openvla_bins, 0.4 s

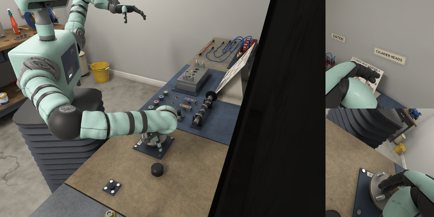R -30 140 840, 11 82 57, -49 -45 75, 76, tips 13 -4 104, 18 83 106, 3 85 106. L -134 -432 1004, 48 83 -28, -86 38 -33, 81, tips 13 10 103, 18 -89 104, 3 -89 105. Base. Camera 727, 0 -82 -58

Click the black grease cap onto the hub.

133 170 125 131 130 154 255 128 128 128 128 129 128 128 128 128 129 128 128 128 128 128 255 128 128 128 128 128 128 128 128 128 128 128 128
